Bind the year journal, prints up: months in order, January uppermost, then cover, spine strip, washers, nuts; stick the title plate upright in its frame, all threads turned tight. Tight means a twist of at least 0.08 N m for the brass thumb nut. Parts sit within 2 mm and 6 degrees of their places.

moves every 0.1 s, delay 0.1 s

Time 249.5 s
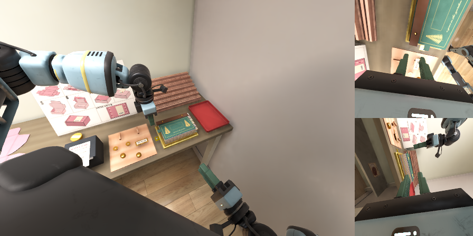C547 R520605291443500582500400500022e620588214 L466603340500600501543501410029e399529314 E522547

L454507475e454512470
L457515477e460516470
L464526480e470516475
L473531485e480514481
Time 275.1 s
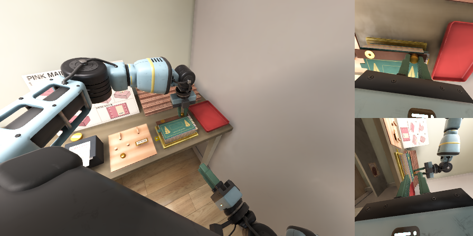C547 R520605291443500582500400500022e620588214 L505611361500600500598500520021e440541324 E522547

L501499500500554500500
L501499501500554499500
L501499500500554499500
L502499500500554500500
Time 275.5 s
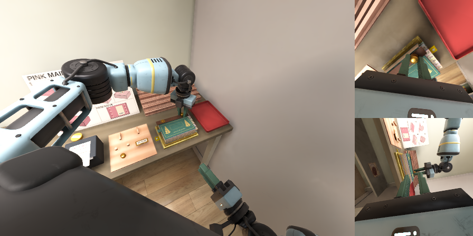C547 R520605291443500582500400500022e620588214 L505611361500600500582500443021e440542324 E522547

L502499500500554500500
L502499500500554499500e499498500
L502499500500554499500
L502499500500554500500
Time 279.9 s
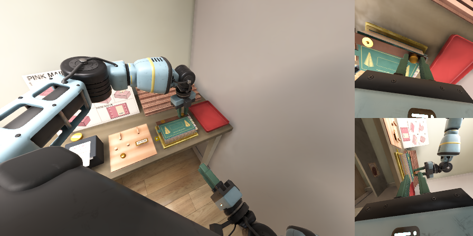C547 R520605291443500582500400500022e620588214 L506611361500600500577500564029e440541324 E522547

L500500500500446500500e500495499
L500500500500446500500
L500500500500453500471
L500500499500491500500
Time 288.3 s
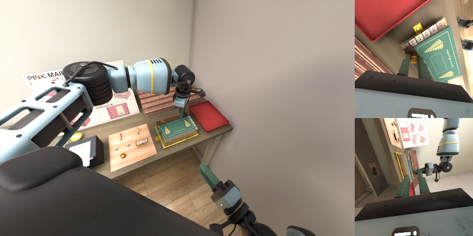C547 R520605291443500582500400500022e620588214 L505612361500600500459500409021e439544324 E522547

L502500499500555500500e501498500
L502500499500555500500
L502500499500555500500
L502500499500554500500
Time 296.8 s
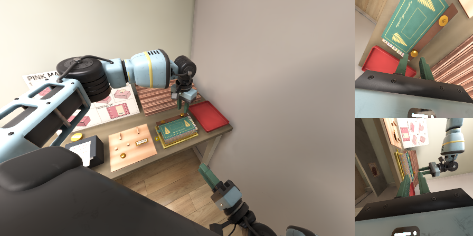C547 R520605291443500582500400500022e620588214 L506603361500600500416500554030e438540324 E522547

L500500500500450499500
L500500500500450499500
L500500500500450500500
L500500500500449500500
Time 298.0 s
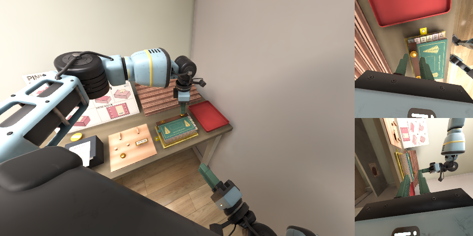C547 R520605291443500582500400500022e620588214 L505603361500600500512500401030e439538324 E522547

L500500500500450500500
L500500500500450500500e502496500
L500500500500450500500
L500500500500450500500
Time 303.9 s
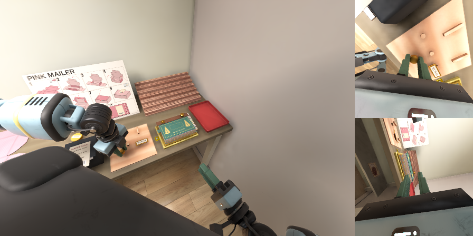C547 R520605291443500582500400500022e620588214 L441615312500600500531499595021e369542290 E522547

L526463521499493500500e521482525
L534477528499493500500e531482534
L540492533500493500500e540486538
L543502534500493500500e544491536
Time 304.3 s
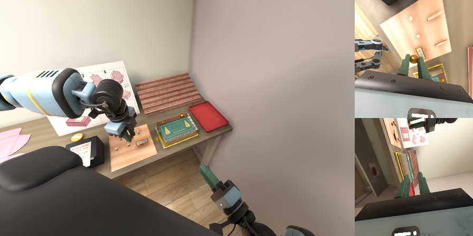C547 R520606291443501582500400500022e620588214 L453605322500600499522501597021e377537299 E522547

L544503535501493500500
L543504535501493500500
L543504534500494499500
L540504533500494499500
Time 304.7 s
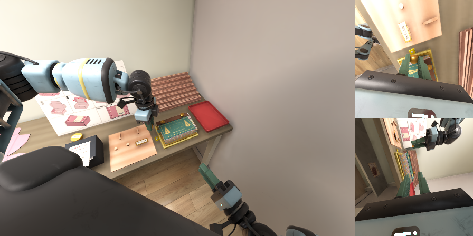C547 R520605291443500582500400500022e620588214 L471605337499600500512500599021e397534314 E522547

L536504529500494500500e541499515
L527503522501496500500e532499510
L517502514501498500500
L507501507
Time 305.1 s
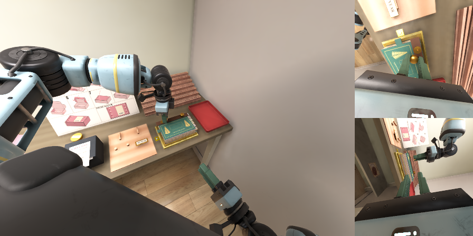C547 R520605291443500582500400500022e620588214 L485607348499600500505500600021e415534320 E522547

L501500502
hold
hold
hold
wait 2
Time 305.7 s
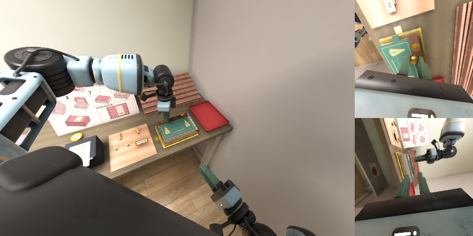C547 R520605291443500582500400500022e620588214 L486607349500600500504500600021e417534321 E522547

L495502500
L489503500
L486504500
L488504501
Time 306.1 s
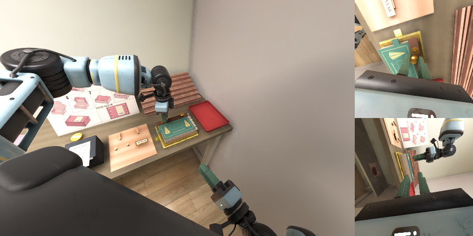C547 R520605291443500582500400500022e620588214 L483608349500600500504500600021e415535321 E522547

L493505500
L498505500
L500504500
L500504500
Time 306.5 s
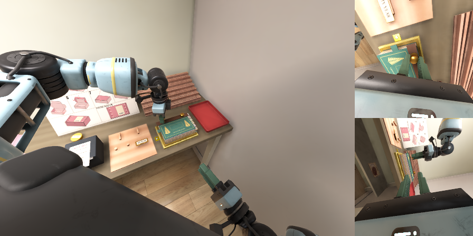C547 R520605291443500582500400500022e620588214 L481610349500600500504500600021e412536320 E522547

L500504500
L500504500
hold
hold
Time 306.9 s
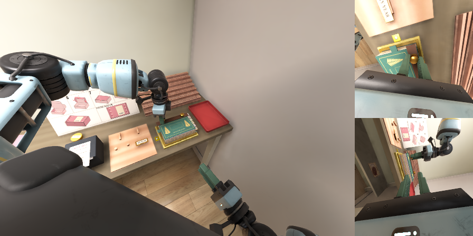C547 R520605291443500582500400500022e620588214 L481611349500600500504500600021e412537320 E522547

hold
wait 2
L500500500500522500500
L500500500500544500500
L500499500500553500500
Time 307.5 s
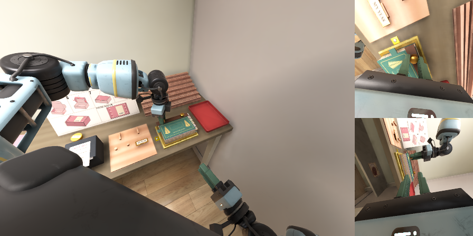C547 R520605291443500582500400500022e620588214 L480611349500600500527500596021e412537320 E522547

L500499500500553500500e500499500
L500500500500554500500
L501500500500554500500
L501500500500554500500
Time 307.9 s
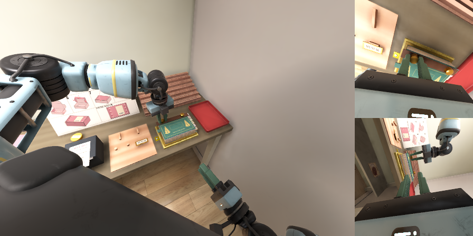C547 R520605291443500582500400500022e620588214 L480611349500600500588500548021e412537320 E522547

L501500500500554500500e500500500
L501500500500554500500
L501500500500554500500
L501500501500554500500e500500500
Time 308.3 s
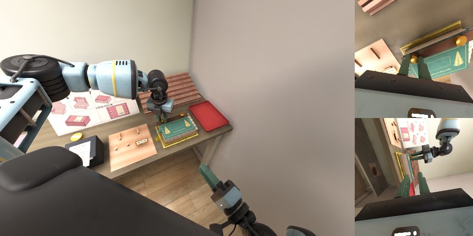C547 R520605291443500582500400500022e620588214 L480611349500600499595500469021e412538320 E522547

L501500501501553500500
L501500501501553500500
L501500500500554500500
L501500500500554500500e500500500
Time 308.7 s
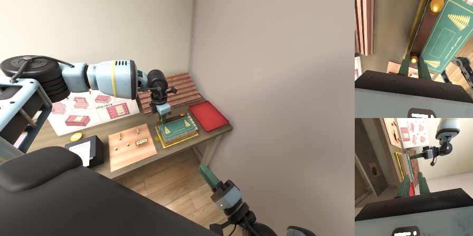C547 R520605291443500582500400500022e620588214 L480611349500600500544500410021e412538320 E522547

L501500500501554500500
L501500500501554500500
L501500500500554500500e501498500
L501500500500554500500
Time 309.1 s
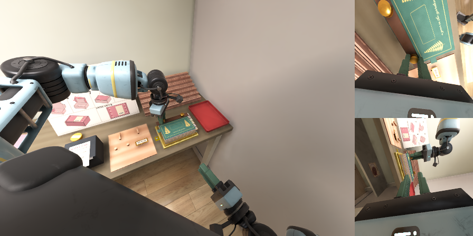C547 R520605291443500582500400500022e620588214 L480611349500600500465500406021e411539320 E522547

L501500500500554500500
L501500500500554500500
L501500500500553500500
L501500500500553500500e500499500
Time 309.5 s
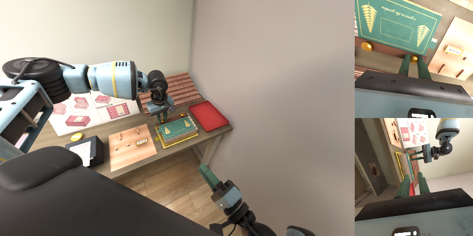C547 R520605291443501582500400500022e620588214 L480612349500600500408500460021e411539320 E522547

L501500500500554500500
L501500500500554500500
L501500500500554500500
L501500500501554500500e500499500
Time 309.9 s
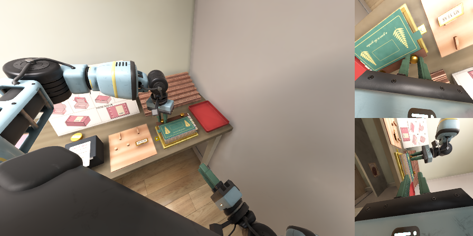C547 R520605291443500582500400500022e620588214 L480612349500600500408500539021e412540320 E522547

L500499500501550500500
L500499500500531500500
L500500500500511500500
hold
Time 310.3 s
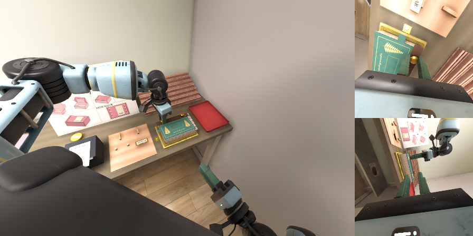C547 R520605291443500582500400500022e620588214 L480611349500600500444500583021e411540320 E522547

hold
L500499500500478500510
L500499500500455500508
L500500500500446500500e500498500
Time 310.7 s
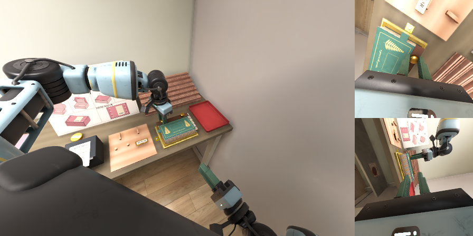C547 R520605291443500582500400500022e620588214 L481611349500600500427500569029e411540320 E522547

L500501500500446500500
L500500500500446500500
L500500500500446499500e500499500
L500500500500445499500
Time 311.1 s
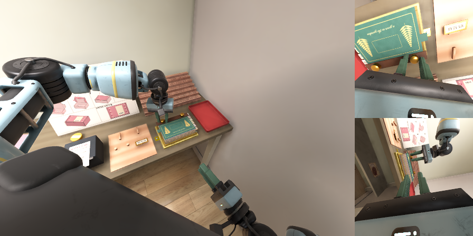C547 R520605291443500582500400500022e620588214 L480611349500600500401500484029e411539320 E522547

L500499500500445500500
L500500500500446500500e501496500
L500500500500446500500
L500500500500446499500
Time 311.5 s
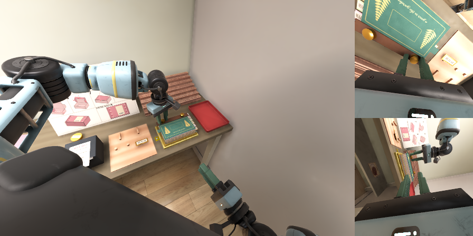C547 R520605291443500582500400500022e620588214 L480611350500600500436500423029e412539320 E522547

L500501500500446499500
L500500500500445500500e500498500
L500500500500445500500
L500500500500446500500
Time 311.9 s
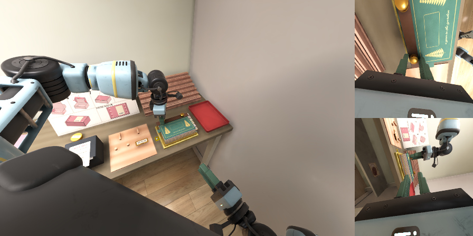C547 R520605291443501582500400500022e620588214 L480611349500600500523500403029e412538320 E522547

L500500500500446500500
L500500500500445500500e501497500
L500500500500446499500
L500500500500446499500
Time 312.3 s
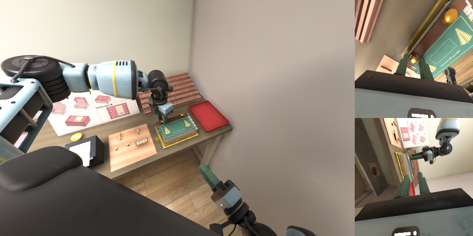C547 R520605291443500582500400500022e620588214 L481612350500600500581500441029e412539320 E522547

L500501499500446500500e500499500
L500500500500446500500
L500499500500445500500
L500500500500445500500e501496500
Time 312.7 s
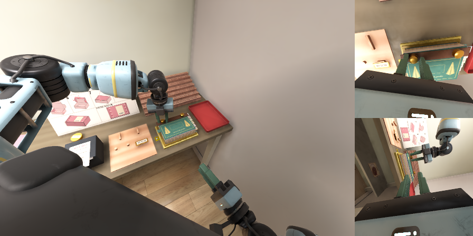C547 R520605291443500582500400500022e620588214 L480611349500600500598500518029e412538320 E522547

L500500500500446500500
L500500500500446500500
L500500500500446499500
L500500500500446499500e500498500
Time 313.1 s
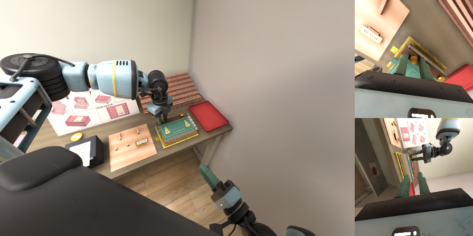C547 R520605291443500582500400500022e620588214 L480612349500600500554500584029e412537320 E522547

L500500500500453500471
L501499500500491500500
L500500500500532500500
L500500500500551500500
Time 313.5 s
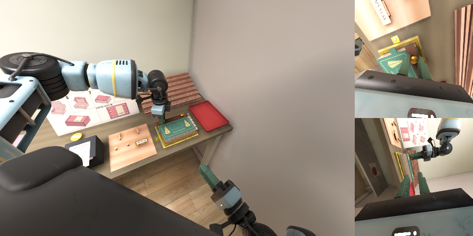C547 R520605291443500582500400500022e620588214 L480611349500600500521500598021e412537320 E522547

L500500500500554500500e500500500
L500500500500554500500
L500500501500554501500
L500500501500555501500
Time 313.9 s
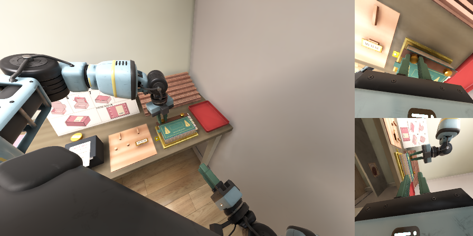C547 R520605291443500582500400500022e620588214 L480611349500600500585500553021e412538320 E522547

L501500500500555500500e500500500
L501500500500554500500
L501500500500554500500
L501500500500555500500e500500500
